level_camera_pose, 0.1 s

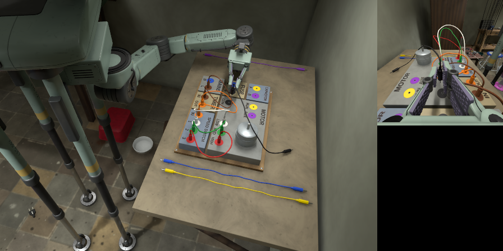R 163 718 816, -25 22 -94, -97 -1 26, 11. Base. Camera 845, 0 76 65, 100 0 0
R541679454475522406403499526011 B500500500

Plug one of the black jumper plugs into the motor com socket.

R539685455475523406403500526000
